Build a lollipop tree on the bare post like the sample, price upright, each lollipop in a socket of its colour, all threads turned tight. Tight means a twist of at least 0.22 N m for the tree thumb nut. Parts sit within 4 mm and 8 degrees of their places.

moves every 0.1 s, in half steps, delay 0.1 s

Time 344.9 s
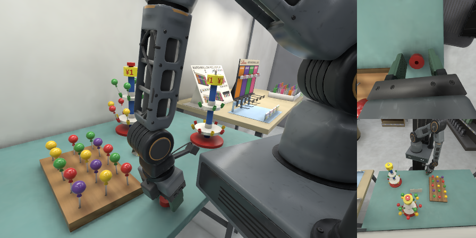C520 R502590344522594526576500435052e508460331

hold
R500500500500500500460
R500500500500500500460
R500500500500500500460
hold
R500500500500500500460
R500500500500500500465
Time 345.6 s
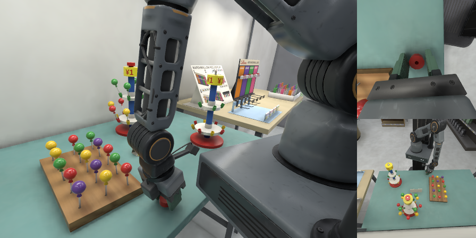C520 R502590344522594526576500435035e507460331

hold
hold
R501488502
R501470504
R507448519499496498500
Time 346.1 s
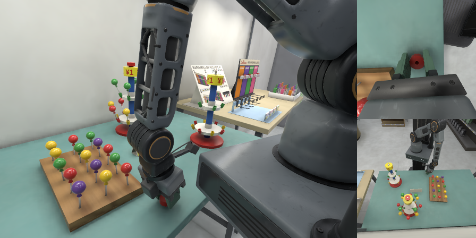C520 R502588344522594526576500435031e508459331

R516432543499490496500
R524426566497486497500
R529426579497484497500
R531428587497482497500
R531430587498480499500
